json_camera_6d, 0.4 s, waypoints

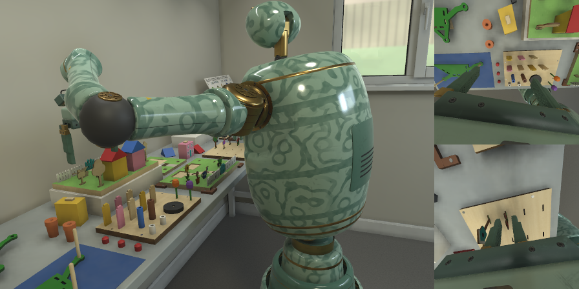R 105 -36 1623, 5 97 25, 92 6 -39, 22. L -312 21 823, 4 97 25, 62 -23 75, 110. Base. Camera 420, -5 -97 -25
{"right": {"position": [0.105, -0.036, 1.623], "rotation": [0.392, -0.247, 0.886, 0.919, 0.057, -0.390], "gripper": 0.022}, "left": {"position": [-0.312, 0.021, 0.823], "rotation": [-0.786, -0.124, 0.606, 0.617, -0.226, 0.754], "gripper": 0.110}, "base": [0.000, 0.000, 0.000]}

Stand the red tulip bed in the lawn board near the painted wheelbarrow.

{"right": {"position": [0.104, -0.026, 1.625], "rotation": [0.391, -0.248, 0.886, 0.919, 0.061, -0.388], "gripper": 0.022}, "left": {"position": [-0.312, 0.021, 0.823], "rotation": [-0.786, -0.124, 0.606, 0.617, -0.226, 0.754], "gripper": 0.110}, "base": [0.000, 0.000, 0.000]}
